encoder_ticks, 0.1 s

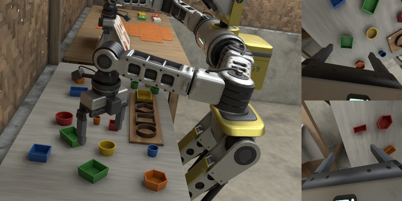R joints 110 64 -107 90 -82 91 -155, 461 -378 133, 0 0 -100, 0 100 0, 110. L joints 99 76 -92 91 -83 94 -31, 425 435 127, 2 -9 -100, -72 -69 5, 110. Torso joints 335. Base. Camera 399 1233 581, -10 -91 -40, -99 5 14
3297,2776,831,3074,1119,3083,287,110,3174,2916,997,3079,1106,3118,1695,110,335,0,0,2048

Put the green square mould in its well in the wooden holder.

3296,2776,831,3075,1119,3082,287,110,3217,2898,935,3064,1092,3113,1727,110,336,0,0,2048
